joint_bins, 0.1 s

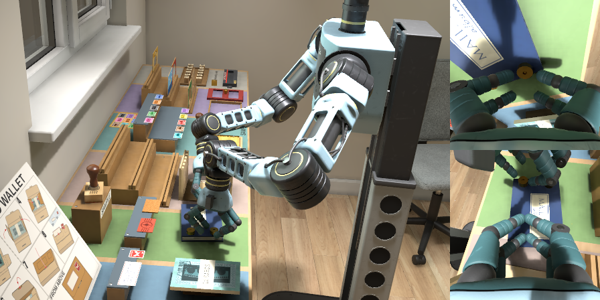R joints 29 6 -54 81 64 -68 30, 379 140 44, -18 68 -71, 97 25 0, 0, tips 18 -6 130, 19 7 130, -19 8 130, -19 -5 130. L joints 30 62 -64 121 46 -85 42, 351 272 20, 4 16 -99, -97 25 0, 28, tips 19 22 109, 19 -22 109, -19 -21 109, -19 21 109. Torso joints 710. Base. Camera 207 1393 795, 10 -90 -42, -99 -13 6

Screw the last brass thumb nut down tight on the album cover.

128 128 128 128 128 128 128 0 128 128 128 128 128 128 128 128 128 128 128 128 123 124 136 125 133 122 166 64 128 128 128 128 128 128 128 128 128 128 128 128 128 128 128 128
